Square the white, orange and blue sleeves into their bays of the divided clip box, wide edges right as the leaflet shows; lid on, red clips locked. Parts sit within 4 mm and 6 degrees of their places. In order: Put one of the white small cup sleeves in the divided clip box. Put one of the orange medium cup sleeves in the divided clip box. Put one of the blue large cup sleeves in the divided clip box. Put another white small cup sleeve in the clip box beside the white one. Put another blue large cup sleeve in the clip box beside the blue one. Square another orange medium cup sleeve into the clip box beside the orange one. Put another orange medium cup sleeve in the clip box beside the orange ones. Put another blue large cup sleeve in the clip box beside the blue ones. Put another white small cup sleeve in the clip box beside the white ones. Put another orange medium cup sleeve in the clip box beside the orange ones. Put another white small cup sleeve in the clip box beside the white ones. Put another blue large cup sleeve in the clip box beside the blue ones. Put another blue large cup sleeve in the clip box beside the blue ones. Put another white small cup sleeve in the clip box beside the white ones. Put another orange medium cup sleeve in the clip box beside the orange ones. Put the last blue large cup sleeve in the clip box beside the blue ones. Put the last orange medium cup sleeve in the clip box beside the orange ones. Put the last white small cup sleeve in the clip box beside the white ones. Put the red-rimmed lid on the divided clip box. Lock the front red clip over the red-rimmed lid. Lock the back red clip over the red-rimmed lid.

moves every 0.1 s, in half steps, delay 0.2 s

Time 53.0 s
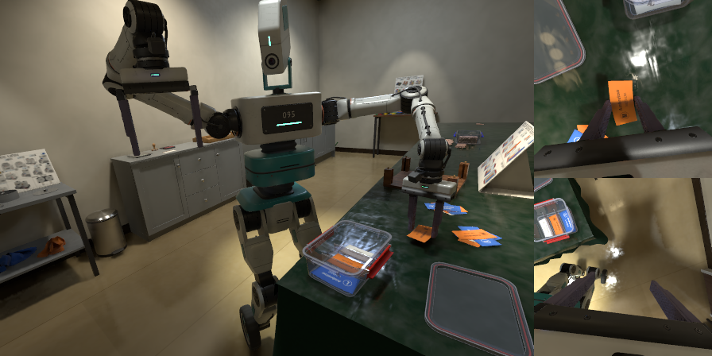C518 R441527396500600500407500463128e394482450 L615609423500600500442500582055e634512489

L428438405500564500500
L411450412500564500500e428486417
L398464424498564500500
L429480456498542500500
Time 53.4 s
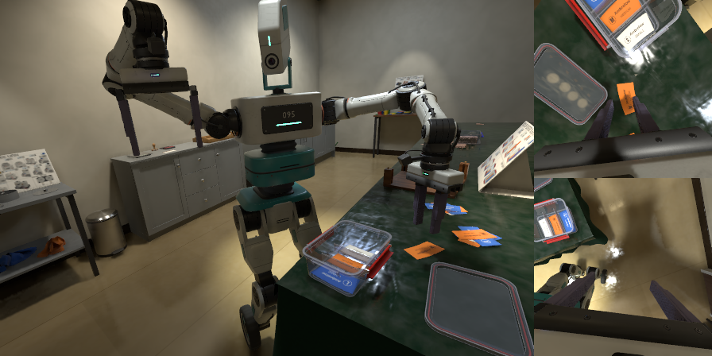C518 R442527396500600500407500463128e394482450 L600595403499600501487499599045e621509472

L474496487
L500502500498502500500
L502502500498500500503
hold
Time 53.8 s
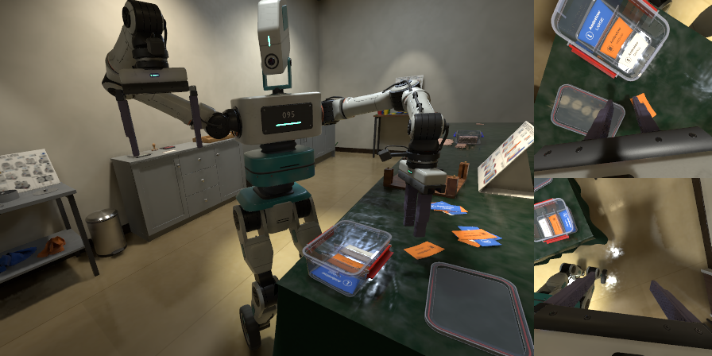C518 R442527396500600500407500463128e394482450 L591592397500600500506500600045e615509466

L500500500500500500518
L519506516500490500500
L545516539500474500500
L567538553500462500500
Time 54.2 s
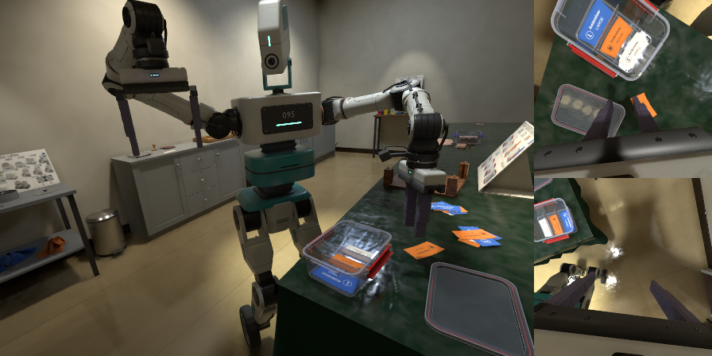C518 R441527396500600500407500463128e394482450 L591593397500600500505500600057e615509466

L573564557500456500500e550518550
L560572550500458500500e537522540
L542558536500468500500e524522525
L525538521500482500500e512514512
